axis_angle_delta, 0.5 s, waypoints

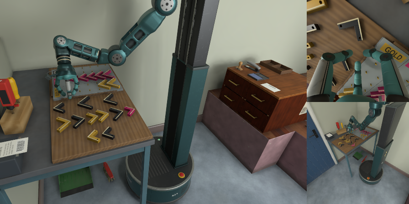R 560 -18 930, 4 5 -100, 3 -100 -5, 32, tips 0 -24 152, 21 12 152, -21 12 152. Base. Camera 559 945 1487, -37 -75 -55, -91 40 6

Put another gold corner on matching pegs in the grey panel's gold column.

position: 2.4 17.3 -0.3; rotation: -0.11 0.04 0.99 28.0; gripper: 3.2; thumb: 0.0 0.0 0.0; index: 0.0 0.0 0.0; middle: 0.0 0.0 0.0
base: 0.0 0.0 0.0
